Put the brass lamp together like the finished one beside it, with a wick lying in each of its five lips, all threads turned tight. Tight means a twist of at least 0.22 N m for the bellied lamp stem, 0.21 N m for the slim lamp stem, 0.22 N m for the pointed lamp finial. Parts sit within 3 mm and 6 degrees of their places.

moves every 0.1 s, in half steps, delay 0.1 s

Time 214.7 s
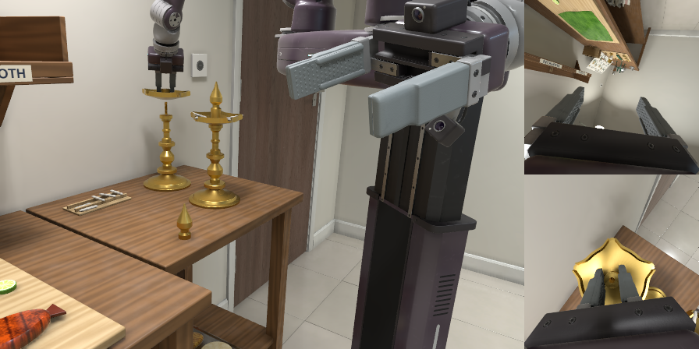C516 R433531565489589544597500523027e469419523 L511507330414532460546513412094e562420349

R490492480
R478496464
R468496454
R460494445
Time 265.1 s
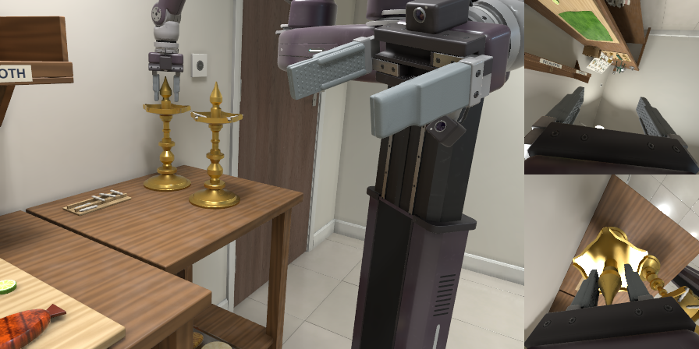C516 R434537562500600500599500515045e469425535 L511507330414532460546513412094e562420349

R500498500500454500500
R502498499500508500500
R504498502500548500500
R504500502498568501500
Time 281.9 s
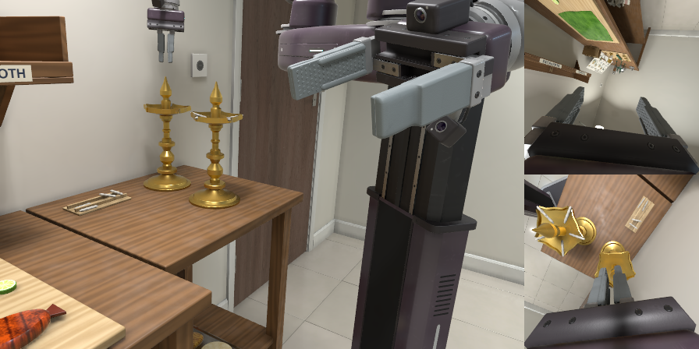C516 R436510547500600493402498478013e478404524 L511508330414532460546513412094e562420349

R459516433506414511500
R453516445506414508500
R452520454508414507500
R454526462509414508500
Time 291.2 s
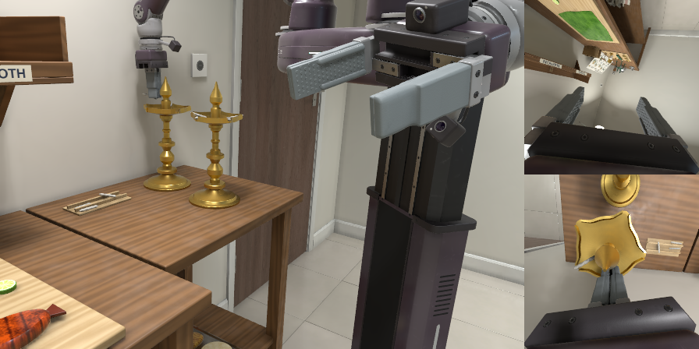C516 R426536565508600497470499404006e463430537 L511508330414532460546513412094e562420350

R504526499
R504524499
R502518499500500500500
R502512499
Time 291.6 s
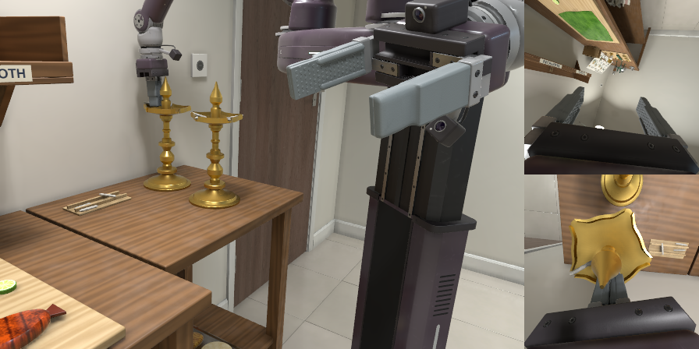C516 R426542565509600498471500404006e461434537 L511508330414532460546513412094e562420350

hold
R502500499500500500510
R500498500500500500507
hold
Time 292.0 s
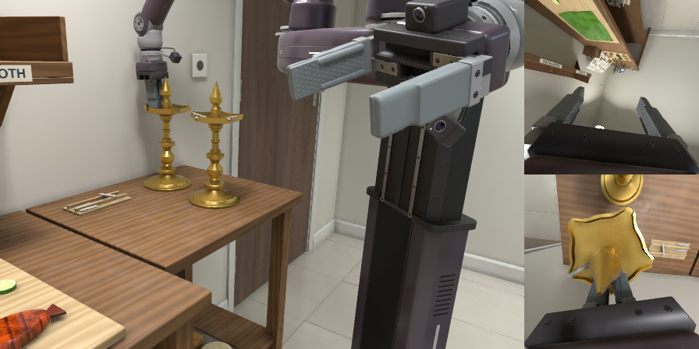C516 R426543565509600498471500404016e461436538 L511508330414532460546513412094e562420350

R503498500
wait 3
R500470497500500503500
R496442491500500507500
R486430468504498515500
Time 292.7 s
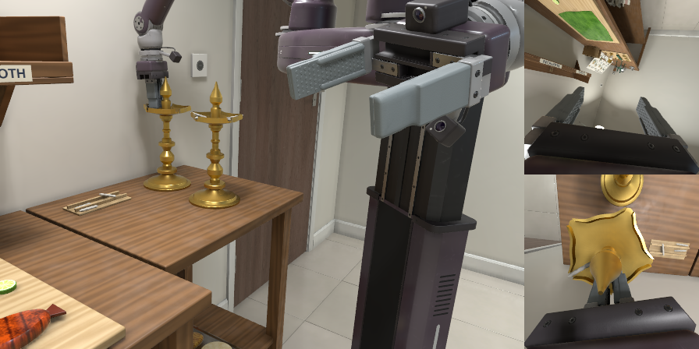C516 R426542565508600497471500404013e461434537 L511508330414532460546513412094e562420350

R477442440506498521500
R465478418505498524500
R461516409505498524500
R459544410507498525500
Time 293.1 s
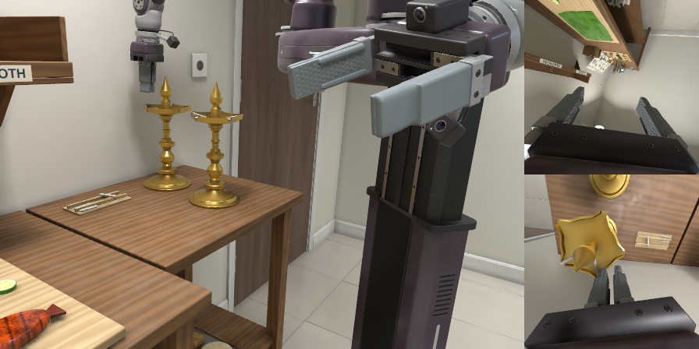C516 R421531554495600501472500404013e464421529 L511507330414532460546513412094e562420350

R461554416505498526500
R469552430504500522500
R476542445503500518500
R478538454502498516500
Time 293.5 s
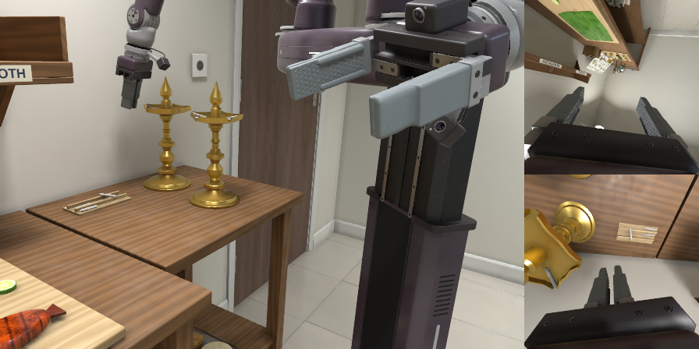C516 R413540538480598505473499404013e458424520 L511508330414532460546513412094e562420350

R480540460504498515500
R483544465504500515500
R484546467504500515500
R486550468502498516500
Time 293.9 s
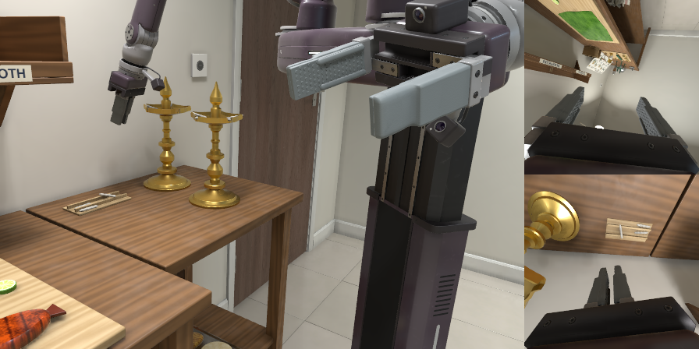C516 R408550528468594508473500404013e458433514 L511508330414532460546513412094e562420350

R483564471505498519500
R483582471504498522500
R485592477505498524500
R489596483507498525500
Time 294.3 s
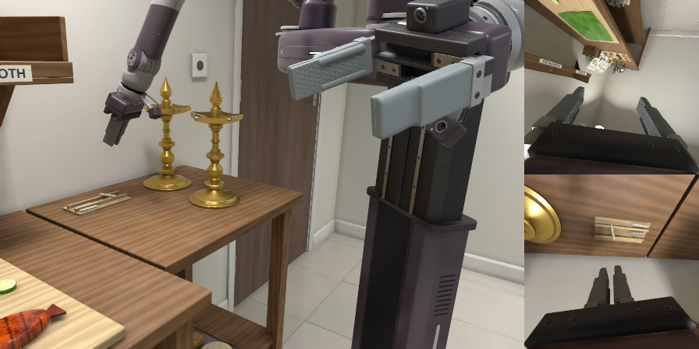C516 R405561523458590511474500403013e466453507 L511508330414532460546513412094e562420350

R496588491507498522500
R499572496505498516500
R500546500501500512500
R500520500499500506500
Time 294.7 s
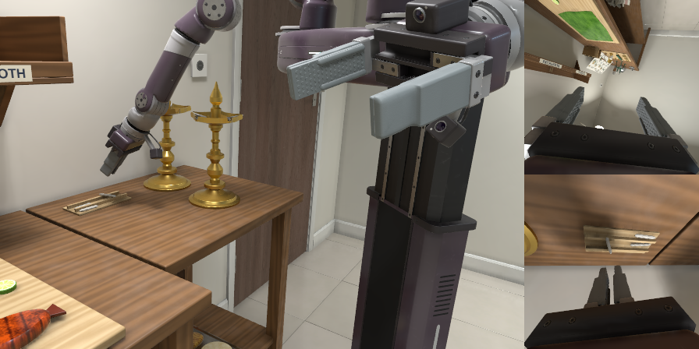C516 R403582519444582515476501403013e476479503 L511508330414532460546513412094e562420350

hold
hold
hold
hold
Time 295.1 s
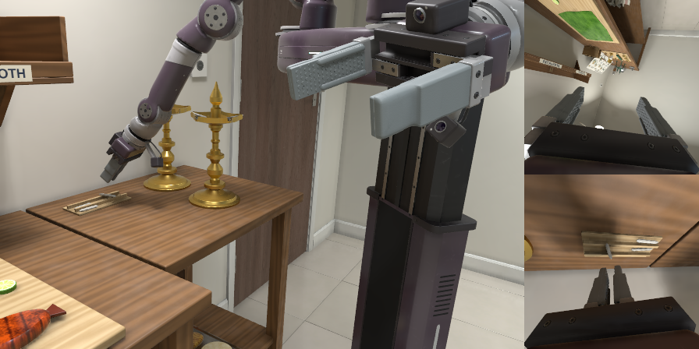C516 R403585519442581514476500403013e476482503 L511508330414532460546513412094e562420350

hold
R492510503e482504503
R484522505
R478532507
R474532509
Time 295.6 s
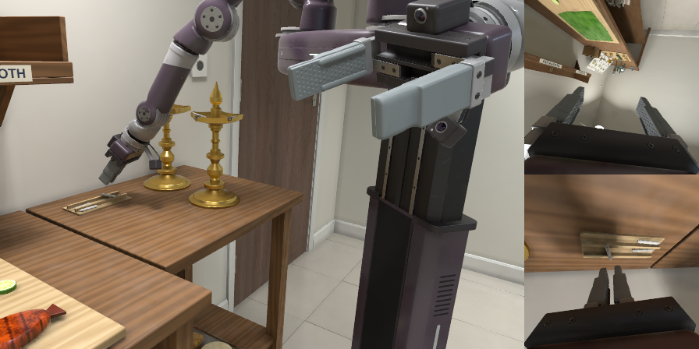C516 R402586520442580514476500403013e474483504 L511508330414532460546513412094e562420351

R482530506
R492526503
R498520501e471504505 Le502500499
R500514500
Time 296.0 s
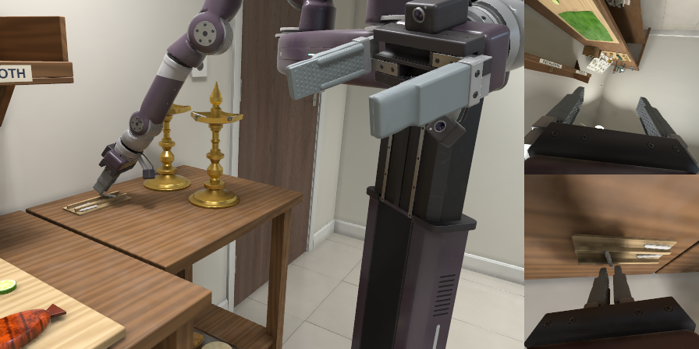C516 R397594521443581514476500403013e471491505 L511508330414532460546513412094e562420351

R502506499
hold
hold
R504504499499500498487
